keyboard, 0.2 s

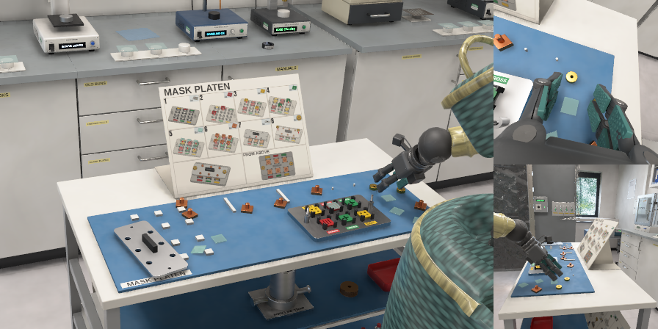R 443 901 1688, -27 76 59, 91 1 41, 54. Camera 963, 3 46 89, 100 -6 0

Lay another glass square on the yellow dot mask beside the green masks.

> f2
